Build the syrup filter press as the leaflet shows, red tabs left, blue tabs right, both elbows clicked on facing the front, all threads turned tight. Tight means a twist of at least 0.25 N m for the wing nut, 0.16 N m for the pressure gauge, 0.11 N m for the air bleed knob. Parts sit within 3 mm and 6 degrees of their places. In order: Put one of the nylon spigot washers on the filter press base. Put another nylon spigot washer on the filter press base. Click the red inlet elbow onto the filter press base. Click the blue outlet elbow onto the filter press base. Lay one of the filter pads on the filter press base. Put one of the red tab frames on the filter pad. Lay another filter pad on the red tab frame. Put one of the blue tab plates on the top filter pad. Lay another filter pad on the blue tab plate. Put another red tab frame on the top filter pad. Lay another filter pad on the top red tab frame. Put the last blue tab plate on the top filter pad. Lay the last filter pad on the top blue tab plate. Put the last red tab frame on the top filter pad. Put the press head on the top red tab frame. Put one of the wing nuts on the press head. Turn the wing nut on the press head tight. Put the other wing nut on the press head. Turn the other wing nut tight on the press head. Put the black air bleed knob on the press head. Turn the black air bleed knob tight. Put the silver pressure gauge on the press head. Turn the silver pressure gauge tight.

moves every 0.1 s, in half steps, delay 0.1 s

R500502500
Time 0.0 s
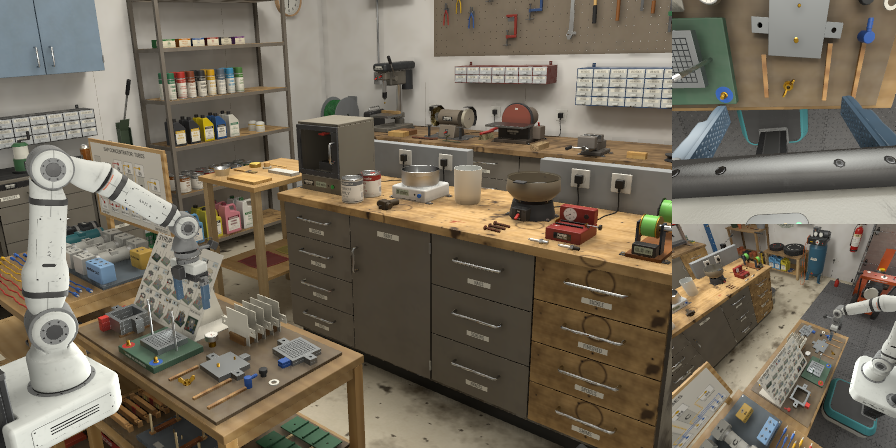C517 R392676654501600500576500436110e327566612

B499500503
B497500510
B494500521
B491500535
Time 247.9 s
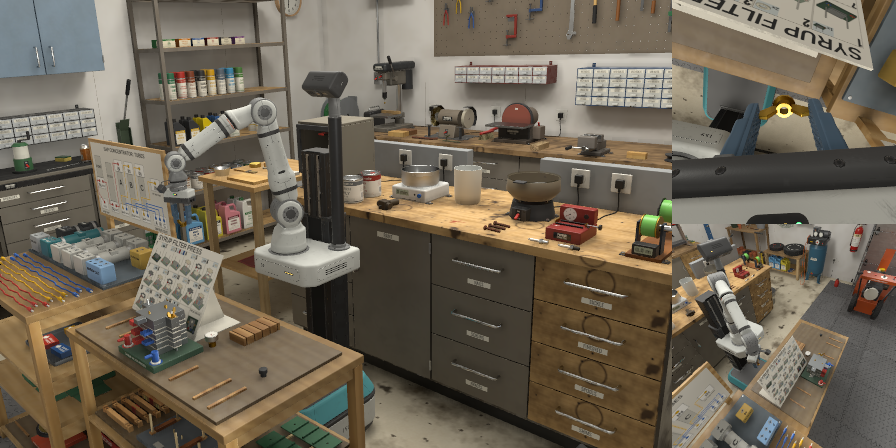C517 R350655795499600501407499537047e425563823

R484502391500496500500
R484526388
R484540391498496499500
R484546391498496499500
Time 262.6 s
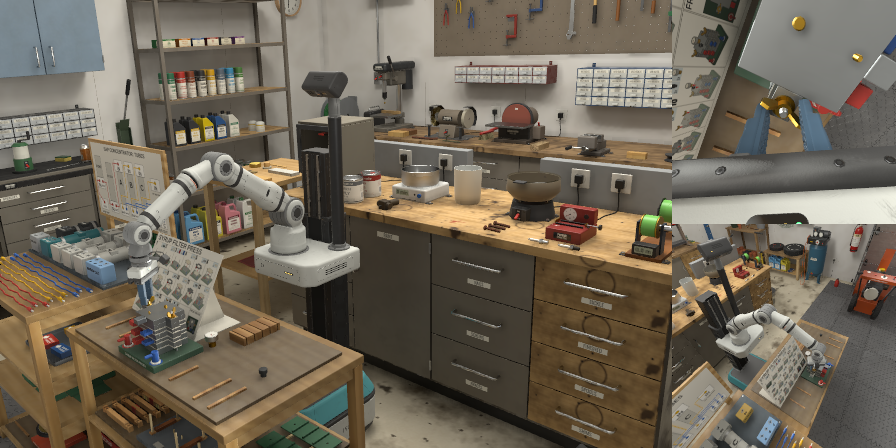C517 R340697705499600500476499403028e390604767

hold
R498504496500522500500
R498504496500542500500
R498502496501552498500
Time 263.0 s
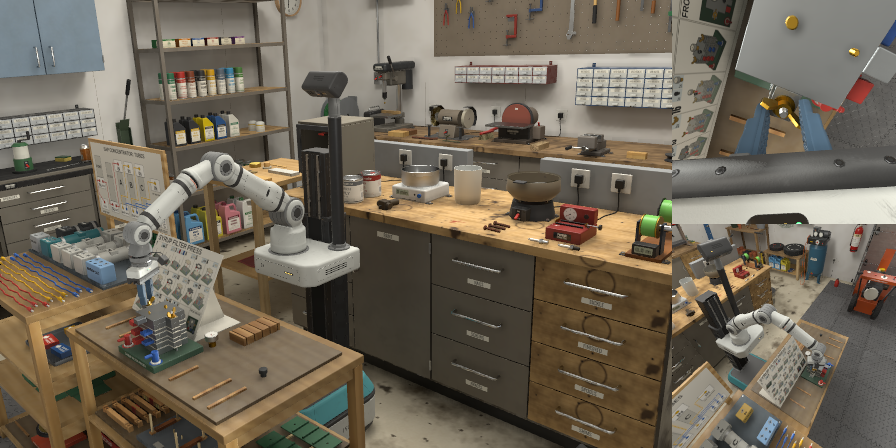C517 R340697706499600500462499407028e391603767

R498502496501554498500
R498502496500554500500
R498502496500554500500
R498502496500554500500
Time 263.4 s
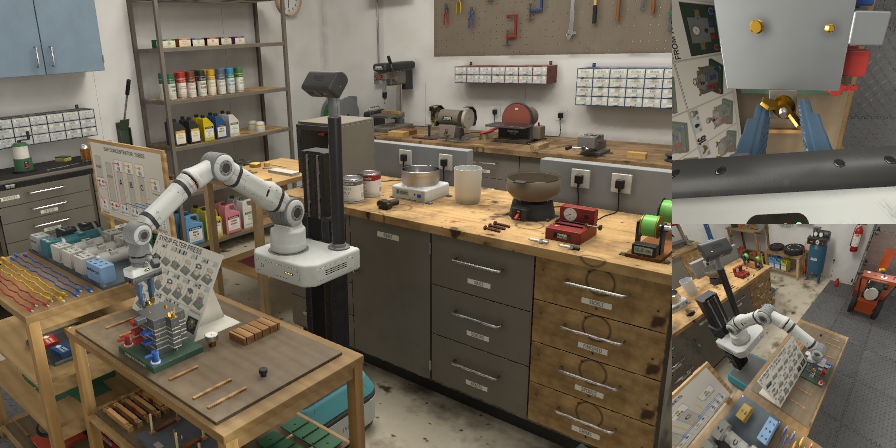C517 R340697706499600500431499428028e390604767

R498502496500554500500
R498502496500554500500
R498502496500554500500
R498502496500554500500
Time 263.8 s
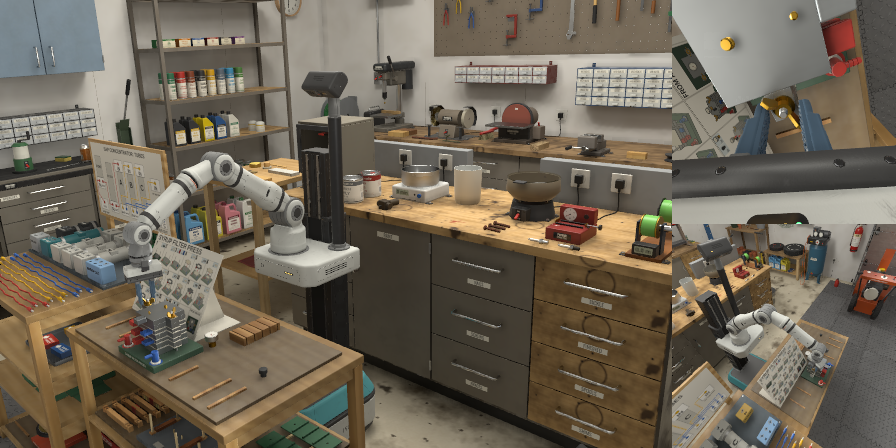C517 R340697706499600500409499458029e390603767

R496502495500554500500
R497504498500496500500
R497504498500484500496
R497504498500498500496
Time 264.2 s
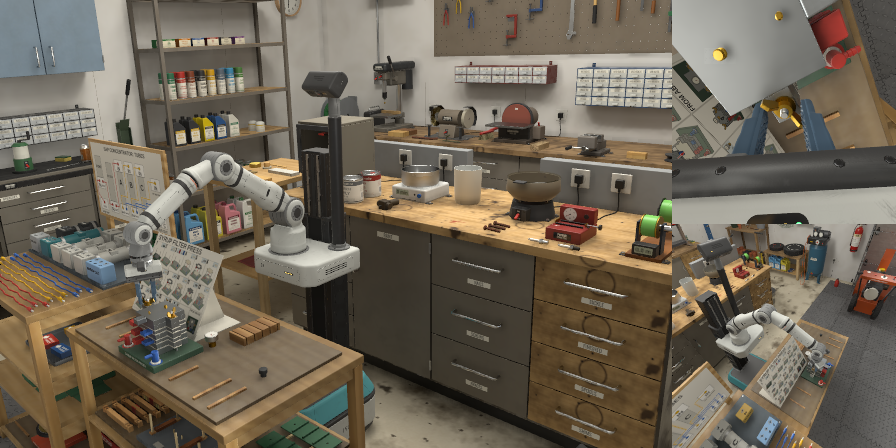C517 R340697706499600499409499459031e391603767

hold
hold
R497504498501506498507
hold
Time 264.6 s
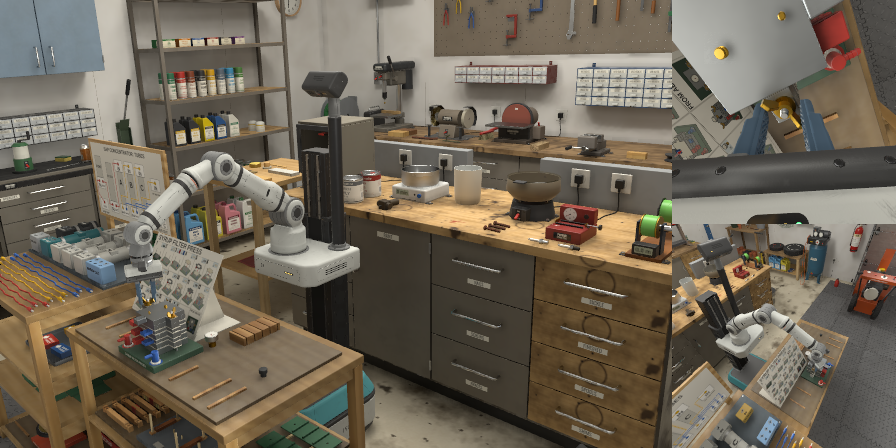C517 R340697706499600499408499461031e391603767

hold
hold
R496500495
R496480495500500500500
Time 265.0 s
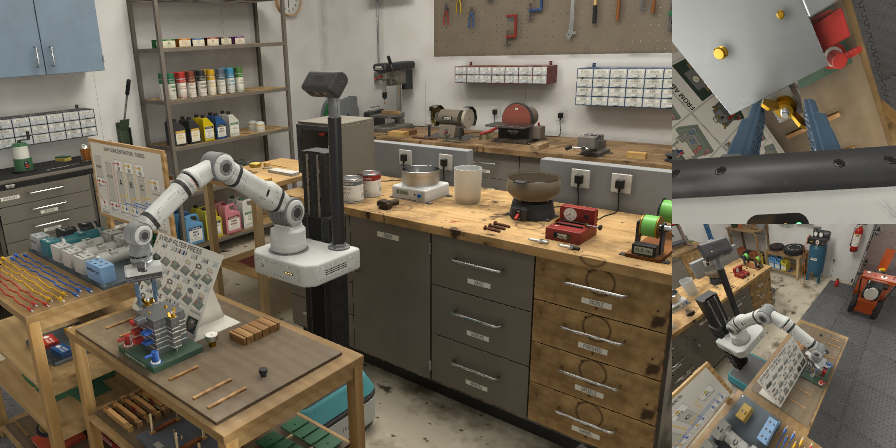C517 R340697706499600500407499463038e391603767

R499458494500498500500
R519452482500488500500
R544462465500478500500
R570484450502468501500
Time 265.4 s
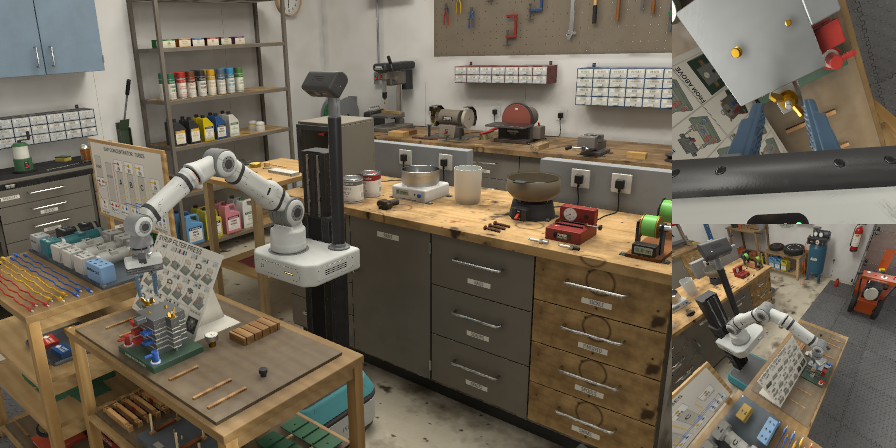C517 R343689704499600499409499458038e392601768

R586498442500464500500
R592508437501462498500
R594510435501462498500
R595512434501462498500
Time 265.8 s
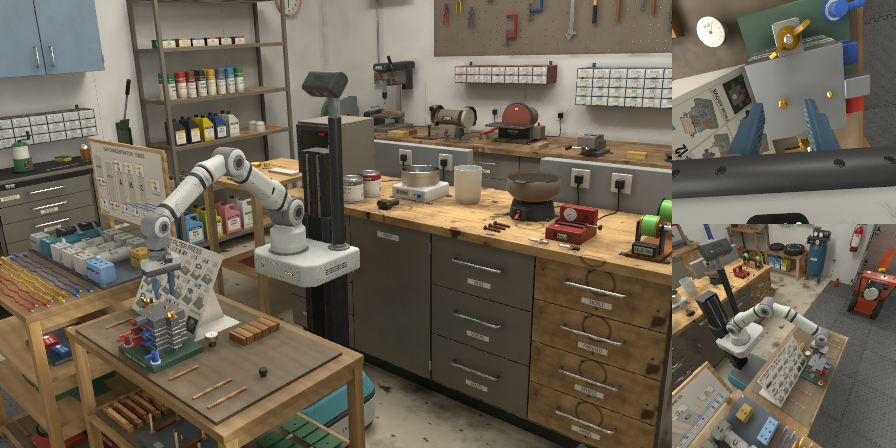C517 R361688693499600500423499436038e401599764

R595510434500462500500
R594514435500462500500
R592520437501462498500
R592526437500462497500
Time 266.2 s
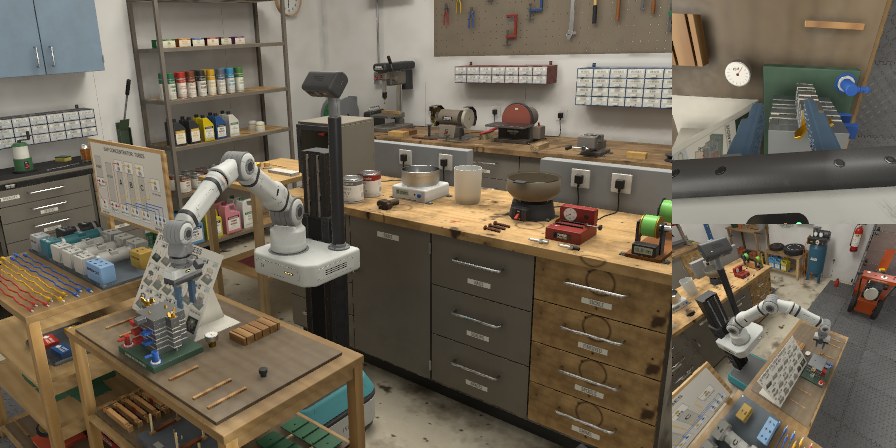C517 R384691678499600501446500416038e412603754

R594528435498462499500
R592532437500462500500
R590536437500462500500
R590542437500462497500
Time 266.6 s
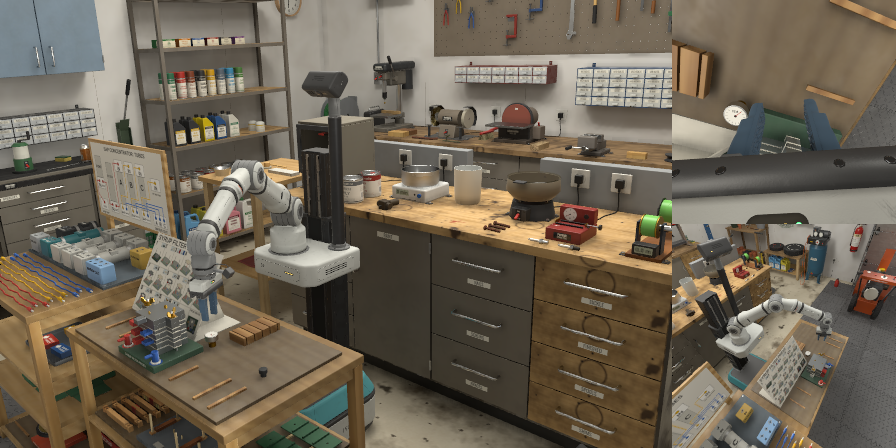C517 R401696667499600501468500405038e419608749

R590544437500462497500
R590544437500462500500
R588546436500462500500
R588544436498462499500
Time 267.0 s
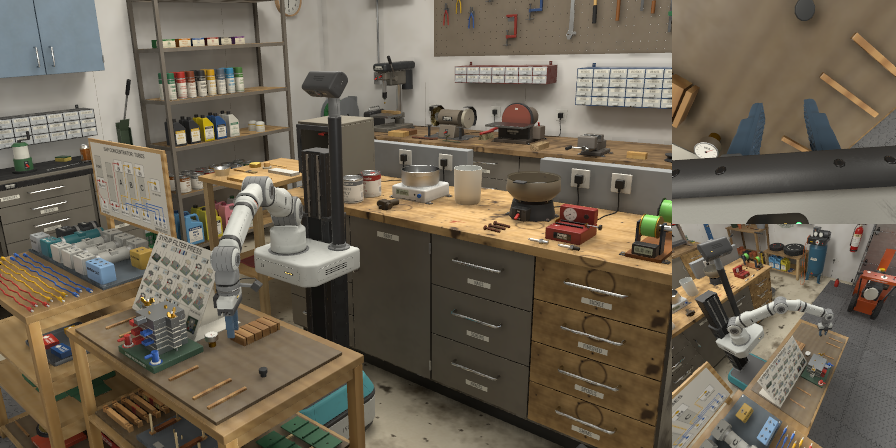C517 R420704655499600501495500400038e428620740

R585548436498464499500
R562552451498472499500
R532556467500482500500
R507536480
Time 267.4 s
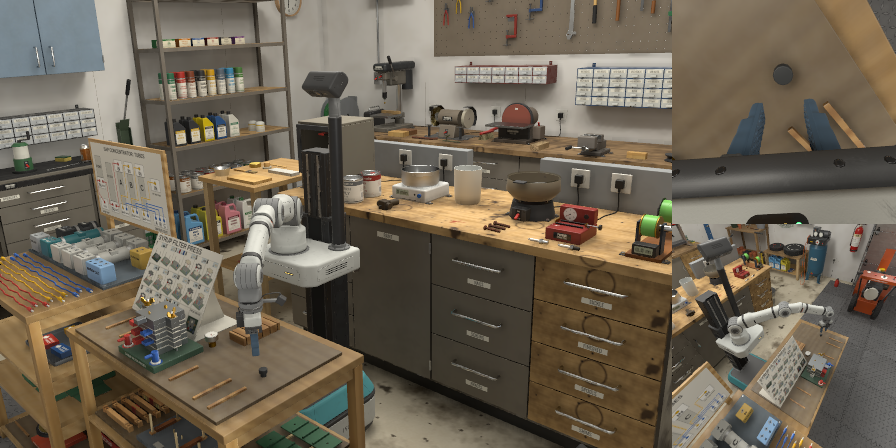C517 R436715645500600500520500402038e437641732

R502516487
hold
hold
hold
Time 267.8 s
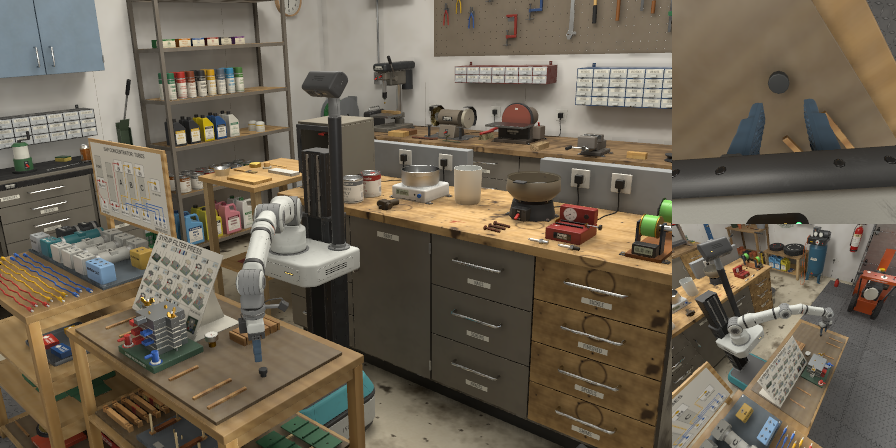C517 R436717645500600500520500402038e437642732

R497504490
hold
R499504492
hold
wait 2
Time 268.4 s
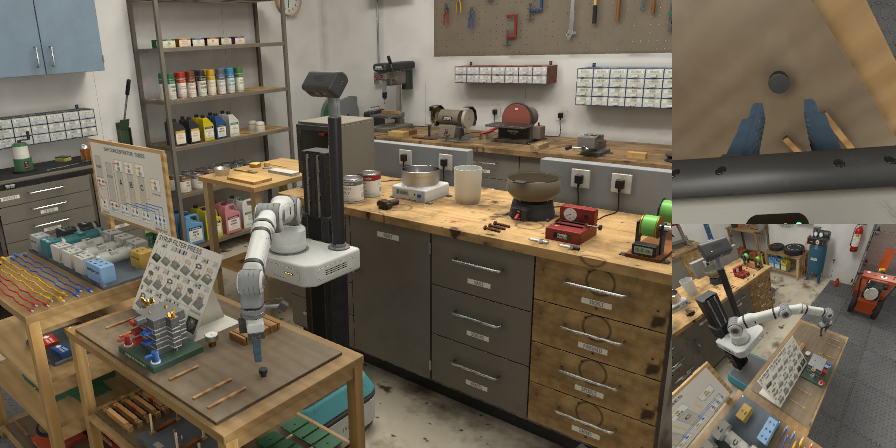C517 R436717645500600500520500402038e437642732

R505522496501498498500
R512542501
R513558500
R508560496
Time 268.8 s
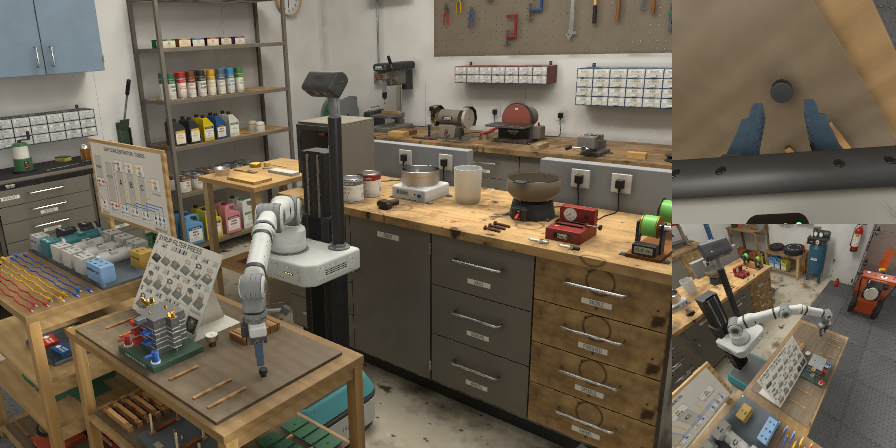C517 R438722646500600500521500402038e438642732

R502552494
R500536493
hold
hold
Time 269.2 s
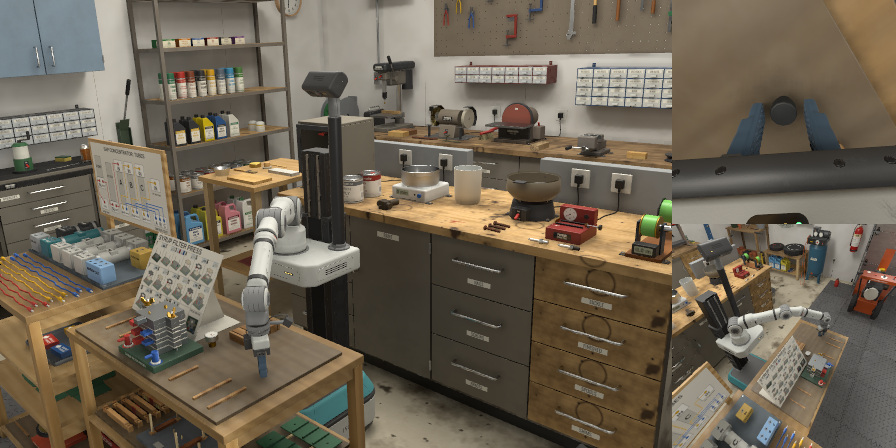C517 R439731647500600500521500402038e438646731

R499502492
R499504492
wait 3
R500504490
hold
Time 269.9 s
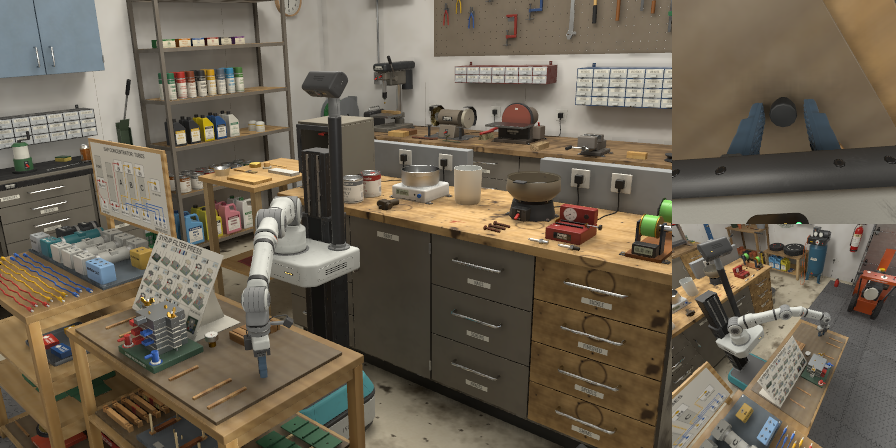C517 R439731647500600500521500402038e438646731

hold
hold
R499502492500500500462
hold
hold
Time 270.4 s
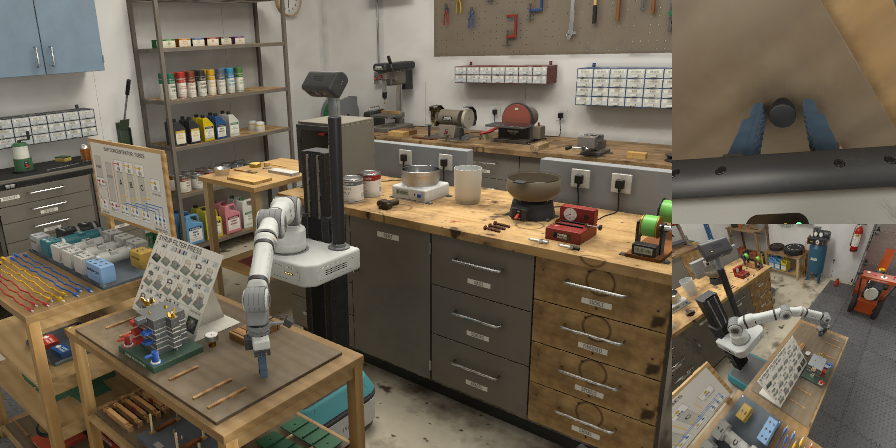C517 R439731646500600500521500402032e438646731

hold
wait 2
R499500492
R497480490
R493458492500498500500
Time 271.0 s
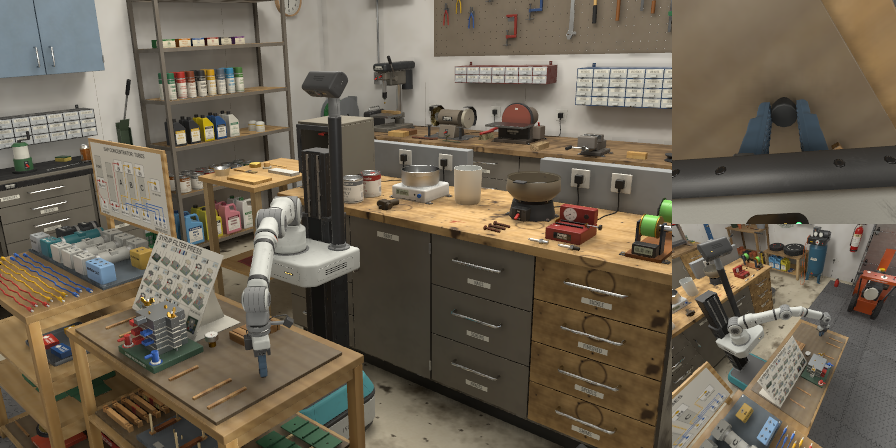C517 R439730647500600500521500402024e438645731

R468442506500494500500
R440442520501492498500
R417442528501490498500
R409448532500488500500
